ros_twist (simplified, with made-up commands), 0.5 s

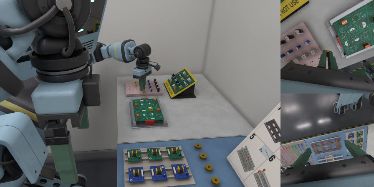R 317 -385 347, 0 0 -100, 0 100 0, 110. L 505 373 67, 1 0 -100, -65 -76 -1, 7. Base. Camera 392 -643 570, 9 88 -47, 100 -10 1

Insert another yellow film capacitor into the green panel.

right_twist: {linear: {x: 0.000, y: 0.000, z: 0.000}, angular: {x: 0.00, y: 0.00, z: 0.00}}
right_gripper: {position: 0.110}
left_twist: {linear: {x: 0.034, y: -0.123, z: -0.009}, angular: {x: -0.01, y: 0.01, z: 1.14}}
left_gripper: {position: 0.000}
cmd_vel: {linear: {x: 0.000, y: 0.000}, angular: {z: 0.000}}
